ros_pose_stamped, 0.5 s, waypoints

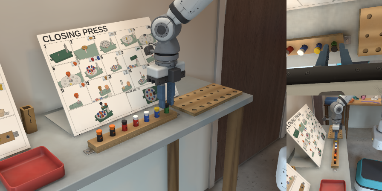R 464 327 46, 0 1 -100, 20 -98 -1, 24. Camera -276 777 424, 83 -42 -38, -46 -89 -3
pose: {position: {x: 0.4640, y: 0.3274, z: 0.0460}, orientation: {x: -0.995, y: -0.098, z: -0.002, w: 0.003}}
gripper: {position: 0.0236}

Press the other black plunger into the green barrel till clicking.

pose: {position: {x: 0.4599, y: 0.3328, z: 0.0753}, orientation: {x: -0.995, y: -0.098, z: -0.001, w: 0.002}}
gripper: {position: 0.0636}
